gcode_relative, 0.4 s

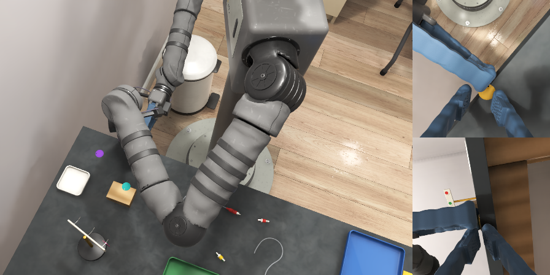R 353 184 2, 40 92 0, 0 0 -100, 5. L 384 191 16, 0 -4 -100, -9 100 -4, 29. Camera 300 720 1220, -11 -40 -91, -99 6 9

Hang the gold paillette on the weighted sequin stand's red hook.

T1 G91 G1 X1.9 Y0.6 Z0.2 A0.0 B0.0 C0.0 S7.2
T2 G91 G1 X0.0 Y-2.9 Z0.0 A0.0 B0.0 C0.0 S28.6
